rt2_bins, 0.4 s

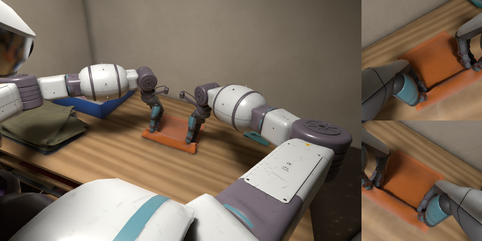R 751 -68 38, -51 8 -86, 86 6 -51, 0, tips 20 47 153, 30 67 155, 6 69 154. L 749 114 39, -50 -11 -86, -86 -1 51, 3, tips 21 -43 154, 30 -65 156, 6 -68 154. Base. Camera 19 -249 683, 77 24 -58, 36 -93 9

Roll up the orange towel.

0 132 128 127 125 86 137 192 128 123 128 128 135 127 128 132 129 132 127 127 134 86 119 192 128 133 128 128 123 127 128 124 129 128 128 128
